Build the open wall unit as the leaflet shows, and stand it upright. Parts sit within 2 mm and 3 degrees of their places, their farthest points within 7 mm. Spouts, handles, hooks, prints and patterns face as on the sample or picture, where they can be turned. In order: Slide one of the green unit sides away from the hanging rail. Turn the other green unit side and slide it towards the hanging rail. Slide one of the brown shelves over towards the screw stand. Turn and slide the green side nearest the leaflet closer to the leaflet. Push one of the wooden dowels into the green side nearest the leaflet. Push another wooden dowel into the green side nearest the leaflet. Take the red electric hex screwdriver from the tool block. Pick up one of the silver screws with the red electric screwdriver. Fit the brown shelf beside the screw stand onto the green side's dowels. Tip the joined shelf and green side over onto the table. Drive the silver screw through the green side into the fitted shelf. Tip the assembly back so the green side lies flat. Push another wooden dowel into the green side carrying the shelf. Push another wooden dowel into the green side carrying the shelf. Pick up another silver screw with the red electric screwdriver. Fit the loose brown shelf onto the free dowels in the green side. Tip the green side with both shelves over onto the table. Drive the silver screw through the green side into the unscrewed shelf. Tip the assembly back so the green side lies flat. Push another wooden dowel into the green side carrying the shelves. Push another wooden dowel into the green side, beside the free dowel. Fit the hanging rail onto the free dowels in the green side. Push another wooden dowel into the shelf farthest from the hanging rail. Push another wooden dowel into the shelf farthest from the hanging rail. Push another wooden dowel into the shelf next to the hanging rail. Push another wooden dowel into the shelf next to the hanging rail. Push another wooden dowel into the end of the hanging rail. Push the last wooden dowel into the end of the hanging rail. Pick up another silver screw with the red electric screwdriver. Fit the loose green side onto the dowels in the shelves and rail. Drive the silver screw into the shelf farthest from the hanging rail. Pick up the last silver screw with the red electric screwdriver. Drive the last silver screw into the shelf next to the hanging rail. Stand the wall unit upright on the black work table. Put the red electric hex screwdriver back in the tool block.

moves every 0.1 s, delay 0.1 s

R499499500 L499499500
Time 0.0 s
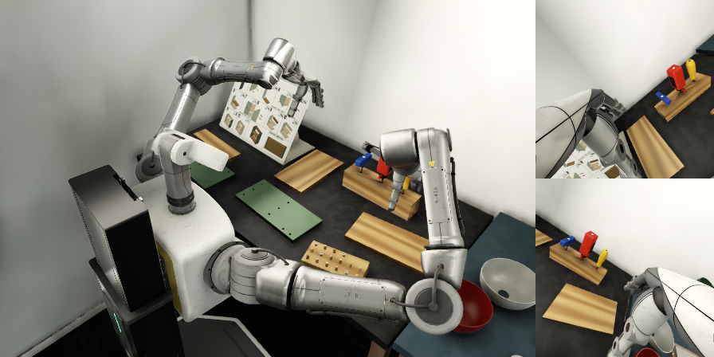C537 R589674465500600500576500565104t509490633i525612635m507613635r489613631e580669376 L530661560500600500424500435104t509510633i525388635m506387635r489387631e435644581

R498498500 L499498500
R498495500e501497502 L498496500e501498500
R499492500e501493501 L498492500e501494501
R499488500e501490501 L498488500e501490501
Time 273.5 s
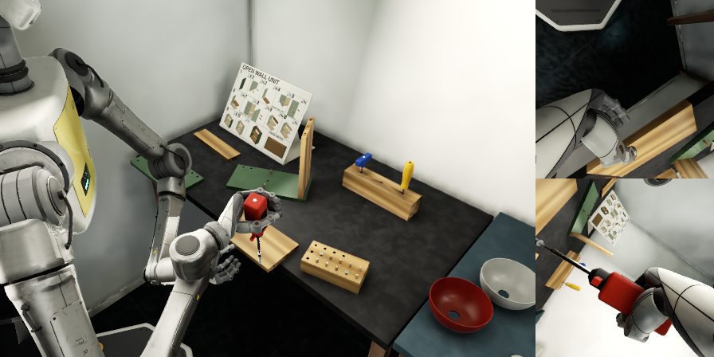C537 R504661435598503520481482597000t517539630i523557631m506548630r489556629e437677320 L471741472569501573500400501044t514480634i525419635m506419635r489419631e423680509

Rt492521493 L499499501500500500500
Rt492521493
Rt492521493
Rt492521493
Rt492521493
R498498501t492521493 L499499501
Rt492521493
Rt492521493
Rt492521493
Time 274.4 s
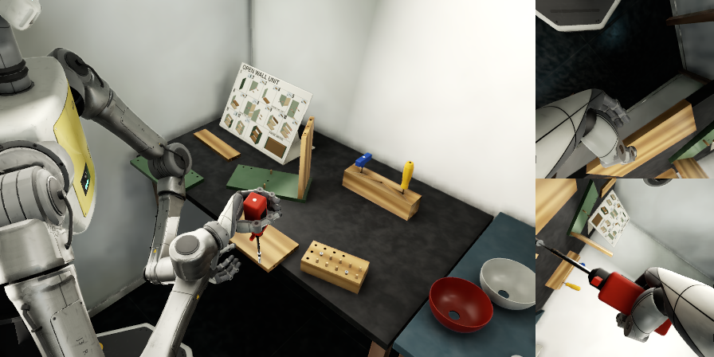C537 R504661435598503520481482597000t517539630i523557631m506548630r489556629e437677320 L471741473569501573500400500044t514480634i525419635m506419635r489419631e423680509

Rt492521493
Rt492521493 L499500501t500499500i500501500m500501500r500501500
Rt492521493 L502500505t501496500i500505500m500505500r500504500
Rt492521493 L505500509r500505500
Rt492521493 L511499514t501496500i500505500m500505500r500504500
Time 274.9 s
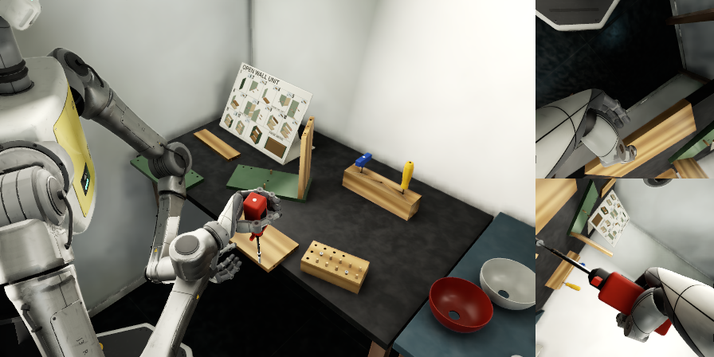C537 R504661435598503520481482597000t517539630i523557631m506548630r489556629e437677320 L472741474569501573500400501037t514477634i525423635m506423635r489422631e424680511

Rt492521493 L515499518t501497500i500503500r500504500e509490511
Rt492521493 L516499518t500500501i501500500m501500500
Rt492521493 L515499516t500497500i500502500m500501500
Rt492521493 L512499514t500499500i500501500
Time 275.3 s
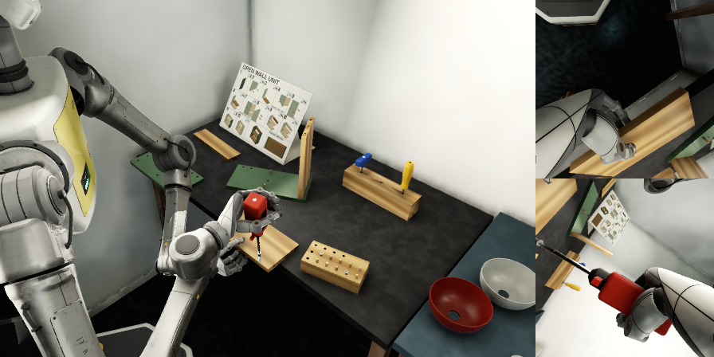C537 R504661435598503520481482597000t517539630i523557631m506548630r489556629e437677320 L478741481569501573500400500033t514475634i525425635m507425635r489426631e426677514

Rt492521493 L508499510t500498500m500501500
Rt491521493 L505500506500501500500
Rt491521493 L503499505
Rt491521493 L501499503
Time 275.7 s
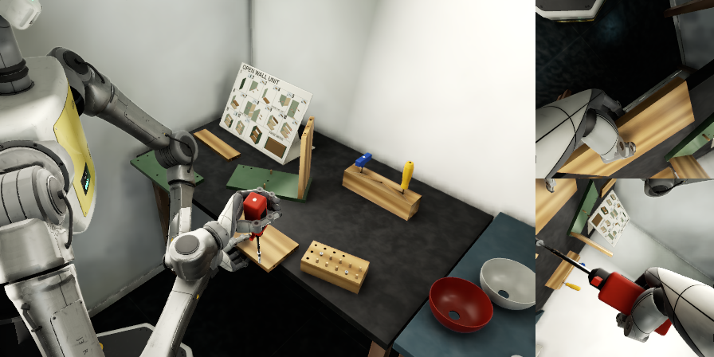C537 R504661435598503520481482597000t517539630i523557631m506548630r489556629e437677320 L482741485569501572500400500030t515473634i525427635m507426635r489426631e428675517

Rt491521493 L501499503
R499499501500500501500t491521493
Rt491521493
Rt491521493 Lt500498500m500501500
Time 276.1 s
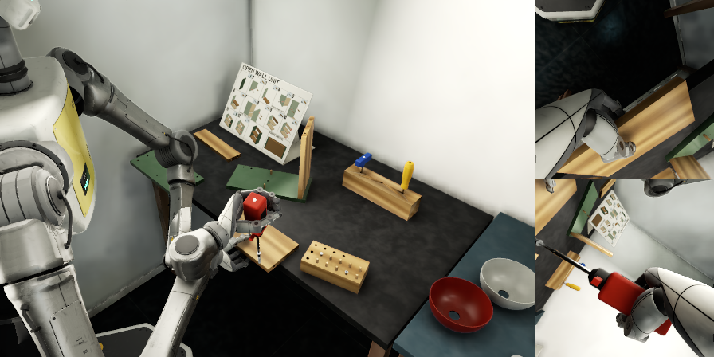C537 R504661435598503520481482597000t517539630i523557631m506548630r489556629e437677320 L482741485569501572501400501030t515472634i525427635m507426635r489426631e428674517

Rt491521493 Lt501495500i500504500m500504500r499504500
Rt491521493 Lt501495500m500505500
Rt491521493 Lt501495500i500504500m500505500r500504500
Rt491521493 Lt501496500i500505500m500505500r500504500
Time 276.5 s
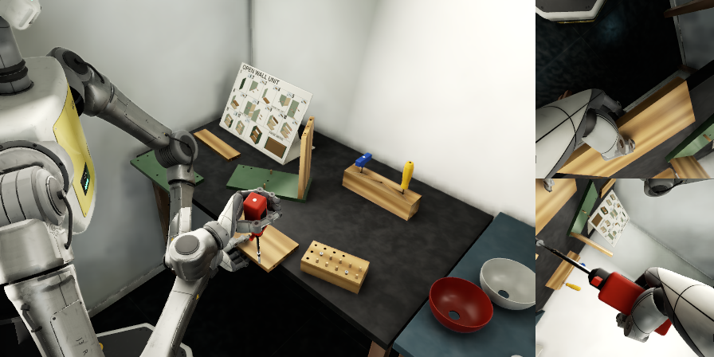C537 R504661435598503520481482597000t517539630i523557631m506548630r489556629e437677320 L482741485569501572501400501022t516468634i525428636m507431635r488430631e428674517

Rt491521493 Lt501496500i500506500m500505500r500504500
Rt491521493 Lt500501500i500507500m500505500r500504500
Rt491521493r499499500 Li499508499m500505500r500504500
Rt491521493 Li499509499m499500500r500504500
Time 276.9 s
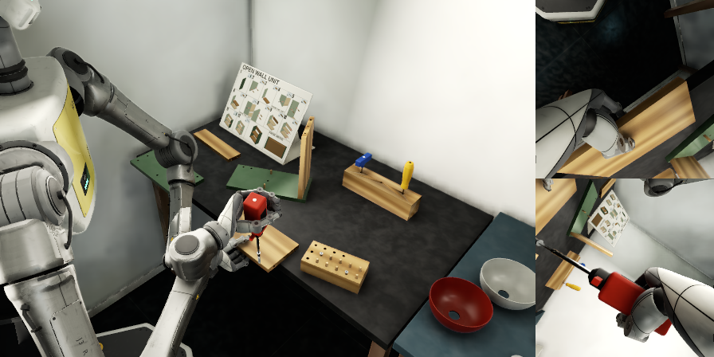C537 R504661435598503520481482597000t517539630i523557631m506548630r489556629e437677320 L482741484569501572501400501017t516467635i525431636m507436636r488435631e428674517

Rt491521493 Li500508499m500499500r500504500
Rt491521493 Lt500499500i500507500r500505500
Rt491521493 Li500507500r500499500
Rt491521493 Lt501493498i499505498m500502499r500502499
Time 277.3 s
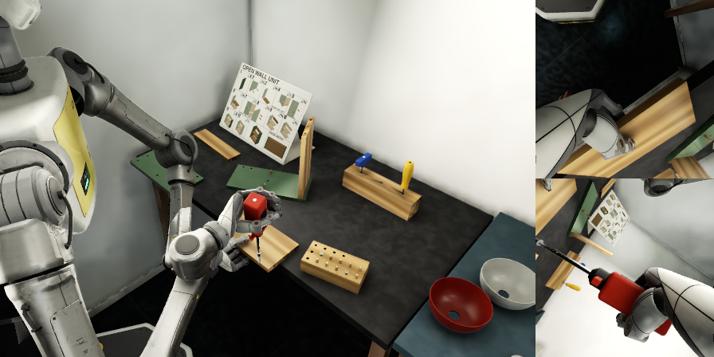C537 R504661435598503520481482597000t517539630i523557631m506548630r488556629e437677320 L482741484569501572501400501015t516468635i525437637m507436636r488438632e428674517

Rt491521493 Lt502479493i498512494m500506497r500504498
Rt491521493 Lt504467486i496520490m499510495r500505498
Rt491521493 Lt504464483i496522489m499511495r500506498
Rt491521493 Lt504465484i496522490
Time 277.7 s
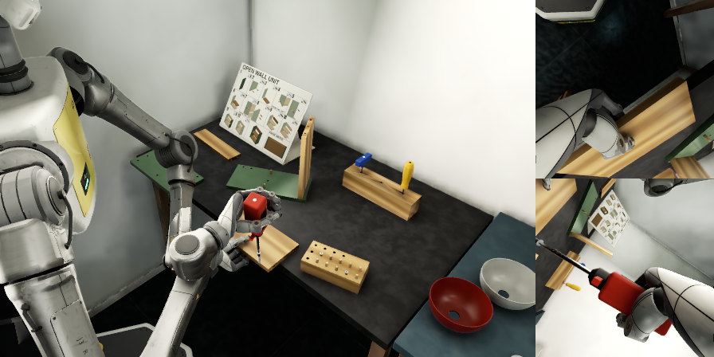C537 R504661435598503520481482597000t517539630i523557631m506548630r488556629e437677320 L482741485569501572501400501010t516464634i525438635m506438634r488438631e428674517

Rt491521493 Lt504465484
Rt491521493 Lt504465484
Rt491521493 L499498501t504465484r501506498
Rt491521493 L497498499t503465484
Rt491521493 L496498498t503465484
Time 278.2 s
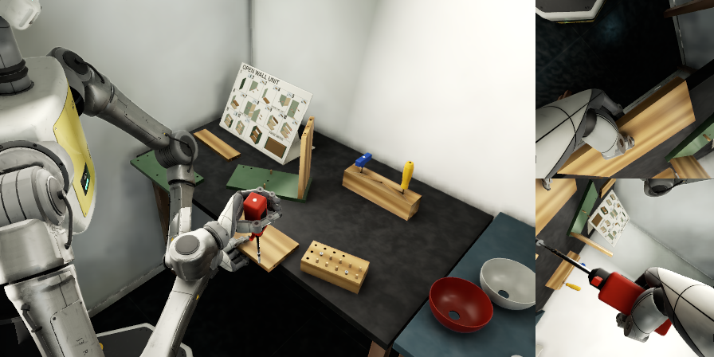C537 R504661435598503520481482597000t517539630i523557631m506548630r488556629e437677320 L482741485569501572501400500010t516464634i525438636m506438635r489438631e427675517

Rt491521493 L496498497t503465484
Rt491521493 Lt503465484i496521490r500507497
Rt491521493 L498499499t503465484
Rt491521493 Lt503466484i499522490
